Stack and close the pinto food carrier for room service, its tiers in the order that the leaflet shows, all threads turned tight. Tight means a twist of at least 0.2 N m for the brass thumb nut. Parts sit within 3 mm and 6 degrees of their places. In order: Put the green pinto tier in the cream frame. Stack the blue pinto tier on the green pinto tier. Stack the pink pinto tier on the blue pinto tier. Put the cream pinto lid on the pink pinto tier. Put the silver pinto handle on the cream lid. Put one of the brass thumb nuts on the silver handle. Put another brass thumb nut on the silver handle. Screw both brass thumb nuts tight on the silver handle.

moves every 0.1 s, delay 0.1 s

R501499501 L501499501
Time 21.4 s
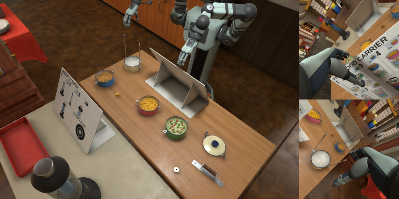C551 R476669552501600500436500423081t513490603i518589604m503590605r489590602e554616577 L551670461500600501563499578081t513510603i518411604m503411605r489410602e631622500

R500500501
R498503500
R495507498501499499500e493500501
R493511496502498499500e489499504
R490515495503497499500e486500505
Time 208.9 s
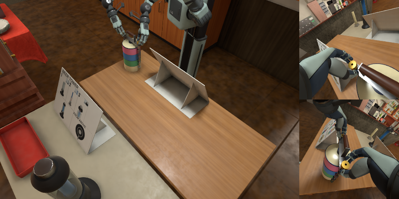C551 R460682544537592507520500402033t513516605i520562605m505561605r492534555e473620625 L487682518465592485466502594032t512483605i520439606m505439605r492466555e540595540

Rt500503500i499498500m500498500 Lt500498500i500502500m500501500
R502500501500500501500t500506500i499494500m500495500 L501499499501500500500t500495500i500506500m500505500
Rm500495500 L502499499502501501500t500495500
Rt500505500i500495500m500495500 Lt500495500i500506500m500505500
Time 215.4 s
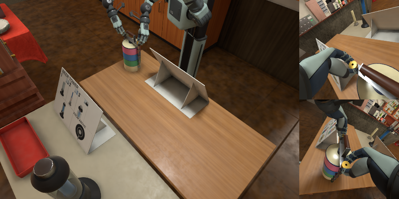C551 R461682544537593508519500402020t512521605i520552606m505553606r492534556e473619625 L487682517464593487467501594020t512479605i520446606m505447606r492466556e541595537

Rt501514496i499496498m500494497 Lt501489498i499503499m500502499r500500498
Rt501511498i499497499m500496499r500500497 Lt501484496i499505498m499504497
Rt501511498i500496499m499495499 L501499500i499507498m499506497r500500497
R501499500500502500500r500500498 L502499499500502500500t502486496i499508498m500507497
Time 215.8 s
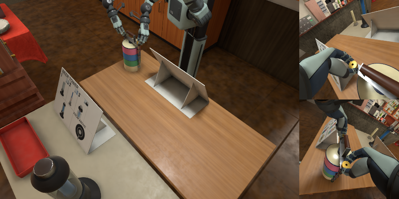C551 R461683544537593508519500402018t513523604i520553605m506553605r492534553e473619625 L487682518464593487467500594016t512476604i520446605m505448605r492466554e541595537

R501499501500512500500t501511497m500494498r500500498 L502500498500511500500r500500498
R500499502500524501500r500500498 L502500498500523500500t502486496r500500498
R500499503500538501500t501512497r500500498 L501500497500538500500r500500498
R501499503500547500500i499494498m499493497r500500498 L500500497501548500500
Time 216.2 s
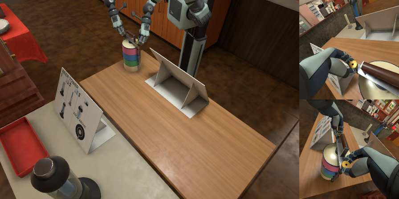C551 R461683544537593498493501400017t513523604i520553606m506553606r492534551e474614634 L487682517463593497493501600016t513476604i520447606m506449605r492466551e548591529

R501499503500546500500t501513497r500500498e507486520 L500500498501548501500r500500498
R501499503500543500500t501514496i498493498m499492497r500501498 L499500499500544501500
R501499504499542500500 L499500500500543500500
R501499504499541500500 L498500501500542500500t500486496i499509497m499505498r500499498
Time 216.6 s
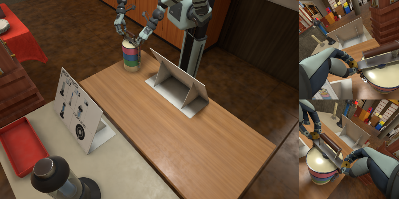C551 R461683544527593475431501428017t512523604i520552605m505553606r492534548e479607638 L487682516469592522559500581016t513476604i520446606m506448605r492466549e568596503

R502499503500541500500r500501499 L498500501500543501500e534538452
R503499503500544500500 L498500501500546501500
R503499503500548500500 L497500502500550501500
R503499503499544500500 L498499503499545501500t502486496r500499500
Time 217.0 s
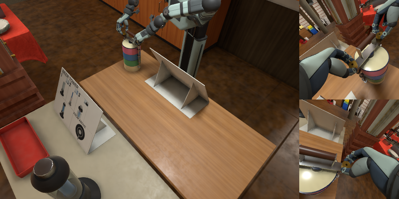C551 R461682545502593463400500495017t512524604i520552606m505553606r492535547e490600620 L487682516493592539598501517015t512476604i520447605m505448605r492465547e578610487

R502499504499535500500 L499499503499535501500
R502499504499521499500 L499499504499521500500
R501499504500508499500 L501499504499508500500
R501499504500502500500
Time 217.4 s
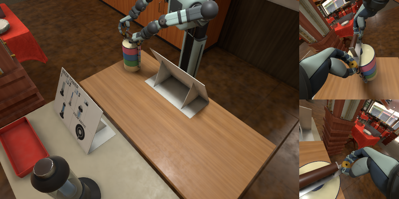C551 R460682545489593464404500528017t512523604i520552606m505553606r492536547e496600608 L486682516506592538599501483016t512476604i520447605m505448605r492465547e574612486

hold
L501500502
hold
hold
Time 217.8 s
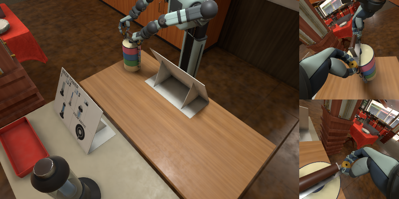C551 R461682545489593464404500529017t512523604i520552606m505553606r492536547e497600608 L486682517505592538598501482016t512476604i520447605m505448605r492464547e574612486

hold
Rt501509498i499496499m500495498 L501500503500500500500t501491497i499506498m500503499
Rt500502500i500499500m500499500 Lt500498500i500501500m500501500
R500499502500501500500t500499500i500501500m500501500 Lt500501500i500499500m500499500
L501500502500501500500
R501500502i500501500m500501500 L501500502500500500500i500499500m500499500
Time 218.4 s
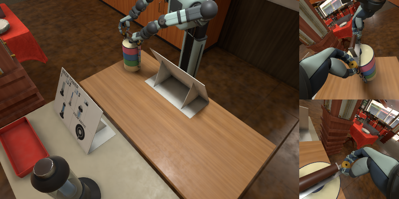C551 R460682545489593464405500530020t512521605i520553606m505554606r492536547e497601608 L486682517505592538598502482018t512478605i520445606m504447605r492464547e574612486

R501500502500499500500t500499500i500501500m500501500 Lt500501500i500499500m500499500
R502499502500498500500t500497500i500503500m500504500 L502499502500498500500t500504500i500496500m500496500
R502499503500496500500t500493499i499508499m500508499r500499503 L502499502500495500500t501507500i500493500m500491500r500501503
R502499502499487500500t500495500i499509499m500506500r500498505 L502499502500486499500t501505500m501490500r500501504
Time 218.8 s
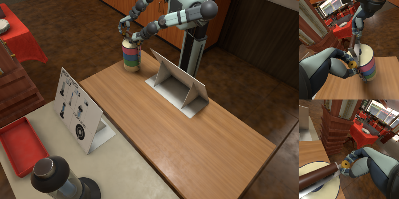C551 R461682545489593464404500528025t513519605i520557606m505557606r492535547e496600609 L487682517505592539599502483024t512480604i520443606m504444605r492465548e575612486

R501499502500476500500t500498500i500505500m500504500r500499506 L502499501500476499500t501502500i500497500r500502505
R498499502500464500500t500501500i500501500m500501500r500499505e471504545 L502499502499463500500m501499501r500501505e508492504
R497499501500455500500i500498500 L503500503499453500500
R497499502500454500500r500500502 L503500504499453499500m500502500e482480518
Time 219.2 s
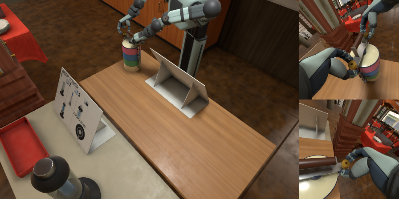C551 R461683545506593464401500484033t513516604i520563605m505562606r492534554e486601627 L487682517488592537596501528033t513483604i520438606m505437605r492467554e578608489

R497499501499457500500 L502500504499457499500r500500501e468478525
R498500499499459500500 L502500503499458500500e457471541
R498499498500459500500 L503499502499458500500
R499499499500459500500 L502499503499458500500
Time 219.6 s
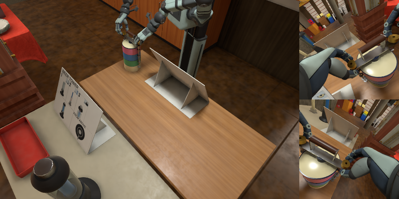C551 R461683545527593475431500427032t513517604i519562605m505562605r492534555e477610640 L487682517469593522558501581032t513483604i520438606m505438605r492467555e562596506

R500499498499455500500 L502499504499454500500
R500500498500451500500 L501499504499449500500e452497570
R501500498500456500500 L501500504499454500500e462504559
R502500498500466500500 L501500503499465500500e474509541
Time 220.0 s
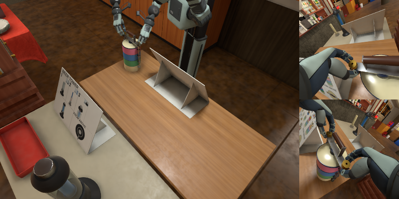C551 R460682545538593498494500400032t513517604i519562605m505562605r492534555e473617631 L487682518462592495492502600032t513483604i520438606m505438605r492467555e544593533

R503499498500480500500 L502499502499479500500
R504499499500493500500
L502499501500499500500
R502499501500500500500
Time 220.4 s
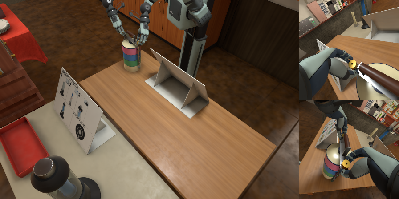C551 R461682545537593507519500402032t513517604i519562605m505562605r492534555e473619626 L487682518465592485466503594032t513483604i520438606m505438605r492467555e540595539

L501500500
Rm500499500 Lt500499500i499502500
R501501499t500504500i500496500m500495500 L501500499501500501500t500496500i499505500m500504500
Ri500495500 L501500498502500501500t500495500i500506500m500505500
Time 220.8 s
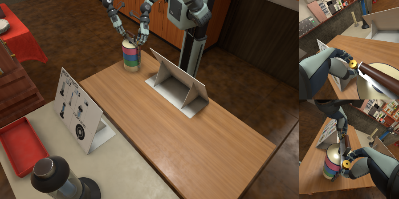C551 R461682545537593507519500402032t513517604i519561605m505561605r492534555e473619626 L487682518465592485466503594031t513483604i520439606m505438605r492467555e540595539

R502500498t500504500i500495500m500495500 L501500498t500495500i500506500
Rt500504500i500495500m500495500 L501500498t500496500i500506500m500505500
R501500499i500501500m500495500 Lt500496500i500506500m500505500
R501499499t500504500m500494500 L502500499t500501500i500501499m500505500
